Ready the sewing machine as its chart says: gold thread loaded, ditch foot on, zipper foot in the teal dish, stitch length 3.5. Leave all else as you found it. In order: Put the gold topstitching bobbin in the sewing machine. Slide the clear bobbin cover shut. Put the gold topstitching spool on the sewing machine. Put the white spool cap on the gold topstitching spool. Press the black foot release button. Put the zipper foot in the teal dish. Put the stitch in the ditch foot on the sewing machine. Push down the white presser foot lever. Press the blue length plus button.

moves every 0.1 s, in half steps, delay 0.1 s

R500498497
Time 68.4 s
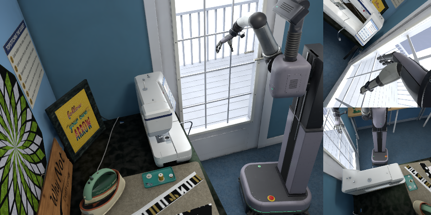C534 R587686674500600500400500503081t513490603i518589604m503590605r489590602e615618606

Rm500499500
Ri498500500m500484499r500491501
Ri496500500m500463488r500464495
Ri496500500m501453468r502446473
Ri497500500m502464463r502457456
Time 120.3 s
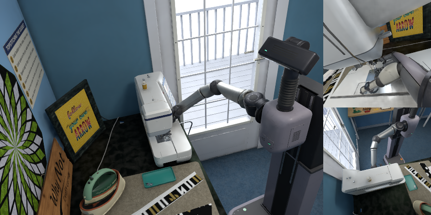C534 R472751546496530405400500504060t513489603i513587605m505536562r492534555e559699581

R524498491
R519498497499498501500
R510498496
R490498495
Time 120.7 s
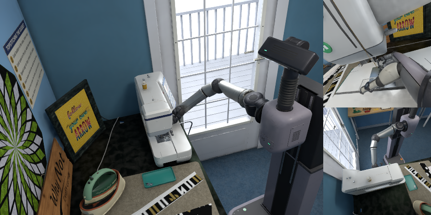C534 R475751546496529404400500504062t513489603i513593602m505536562r492534555e561698582

R476498498i500495502
R476498506
R482498513i501497501
R492498515i500501500
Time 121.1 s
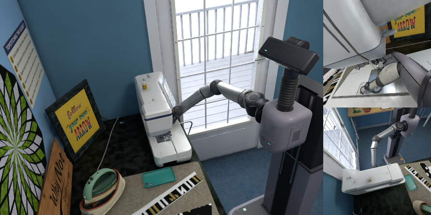C534 R471751547497529404400500503059t513490603i513587605m505536562r492534555e557700580

hold
hold
hold
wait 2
R521494532507508499500t500507501i500495501
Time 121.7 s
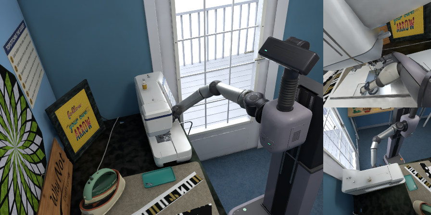C534 R471751548497529404400500503060t513490603i513587604m505536562r492534555e557700580

R542492564514518498500t500512498i500489496
R562490571520532495500t500514492i500488491
R568488551524542494500t500512487i500491488
R563488524529548493500t500510489i500492489e616454535
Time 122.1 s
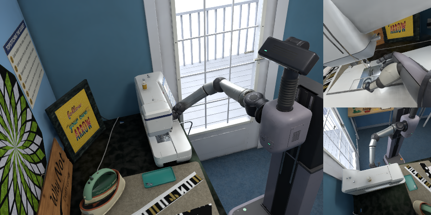C534 R477750558485537408401501516039t513504600i513573600m505536562r492534555e571694587

R552488507529552490500t501511493i501490494
R537494493527552488500t501511497i501490497
R526498484528552486500t501510499i501490499
R515506478526552484500t501510500i501490500
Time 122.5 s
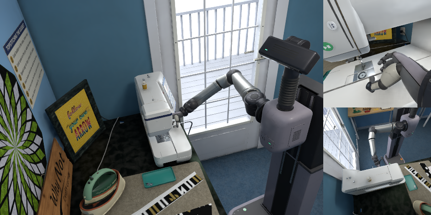C534 R485749560461553425411500546020t514516591i514562591m505536562r492534555e589692590

R505508473522552483500i501495500
R494510470519554482500i500496500
R487508468519556482500t499496500
R482508468521556484500t499496499i501495499m500500498r500500498
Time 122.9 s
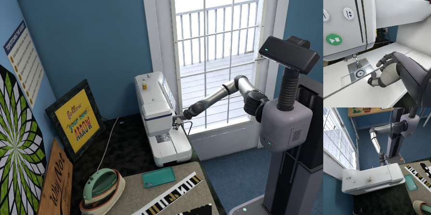C534 R485751556447566447430501572008t515525591i514555592m505536562r492534555e591704590

R480508469521556484500t500501500i500499500m500501500r499500500
R481508471521556484500m500500501r500500501
R481508474521554484500t501504500r500500501
R477510475516538488500t500500499i500498499m501500500
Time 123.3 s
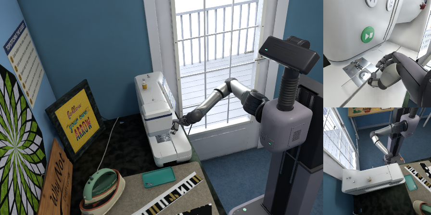C534 R482753552441576475457497590008t514524591i515554592m505536562r491534555e571699586

R470510476510520493500t500501500i500499500m500501500
R477510483t500501499i500498499m500500499
Rt500503499i500498499m500500498r500500497
Rt500501500i500501500m500500501r500499500
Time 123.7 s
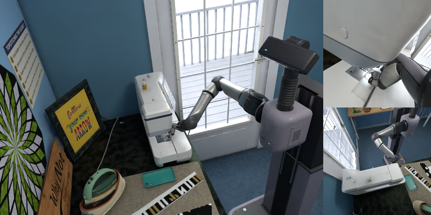C534 R477755549441580487469493595006t515525590i515552591m505537562r492534555e559694581

Rm500500501r500500501
Rt500499501
R499498499
R485502495e488500492
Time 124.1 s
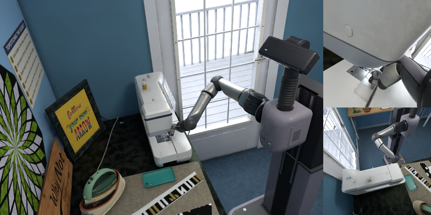C534 R477755549441580487469493595007t514526591i515553591m505536562r492534556e559694581

R473508492
R472512490
R480514493
R492512497
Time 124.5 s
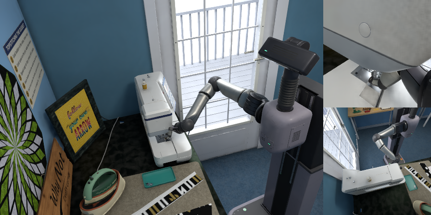C534 R473757548441580487469493595007t514526591i515553591m505536562r492534556e554692578

R499506499
hold
hold
Rt499505501i500496501
hold
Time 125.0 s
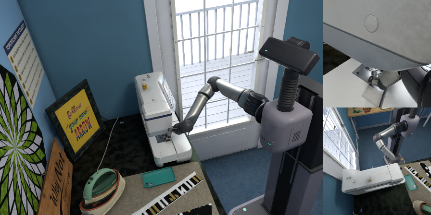C534 R473758547441580487469493595005t515527590i515553591m505536562r492534556e554692578

Rt499504500i500495500
Rt499502500i501494500
Ri501495500
Rt499502500i501495499
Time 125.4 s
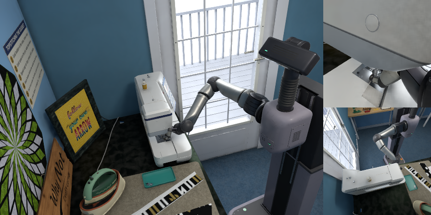C534 R473758547441580487469493595000t516531590i516546592m505536562r492534556e554692578

Rt499502500i501496499
Rt499500500i500498499r500500499
Rt499502498i500496497m500500498r500500498
Rt500503498i501495497m500500497r500500497
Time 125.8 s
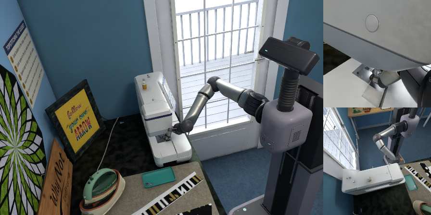C534 R473758548441580487469493595000t516531590i516545592m505536562r492534555e554692578

R504500499t500505498
R513496499t500505498m500500497r500500498
R524494502m500500497r500500498
R535492506t500504498i500496498r500500498
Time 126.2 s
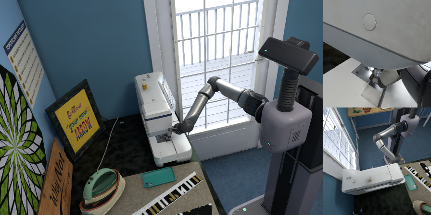C534 R474758548441580487469493595000t515531590i517545592m505537558r492534552e555693579

R541494509t500502499i500497499m500500497r500500498
R539496507r500501498
R531496504m500500499
Ri500498498m500500501r500501500
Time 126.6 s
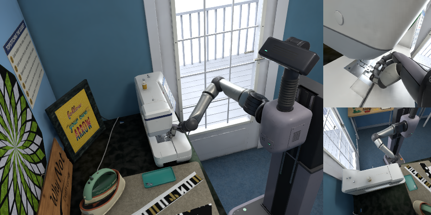C534 R481757549441580487469493595000t515531590i517545592m505537555r492535550e562696583

hold
hold
hold
R507488475
